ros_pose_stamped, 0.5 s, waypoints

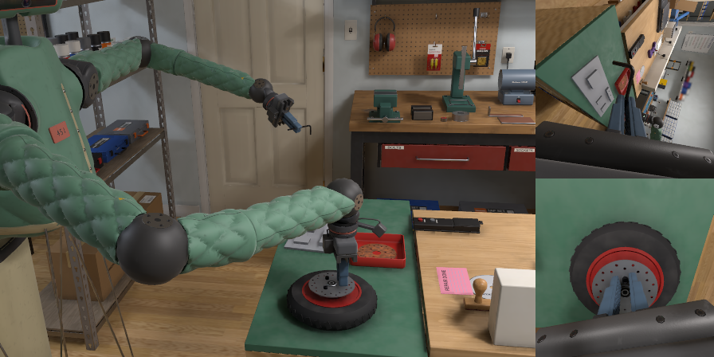R 847 -154 84, 0 0 -100, 15 -99 0, 15. L 717 531 252, 63 -61 -48, 29 -40 87, 4. Base. Camera 798 -1341 809, -9 93 -37, 100 9 -4
right_pose: {position: {x: 0.8470, y: -0.1539, z: 0.0835}, orientation: {x: -0.997, y: -0.074, z: 0.000, w: 0.000}}
right_gripper: {position: 0.0148}
left_pose: {position: {x: 0.7171, y: 0.5309, z: 0.2517}, orientation: {x: 0.806, y: 0.303, z: 0.220, w: 0.458}}
left_gripper: {position: 0.0043}
base: {forward: 0.0000, left: 0.0000, turn_left: 0.000}

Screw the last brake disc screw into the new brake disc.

right_pose: {position: {x: 0.8474, y: -0.1550, z: 0.0836}, orientation: {x: -0.808, y: -0.590, z: 0.000, w: 0.001}}
left_pose: {position: {x: 0.7172, y: 0.5310, z: 0.2518}, orientation: {x: 0.806, y: 0.301, z: 0.223, w: 0.459}}
left_gripper: {position: 0.0000}
base: {forward: 0.0000, left: 0.0000, turn_left: 0.001}
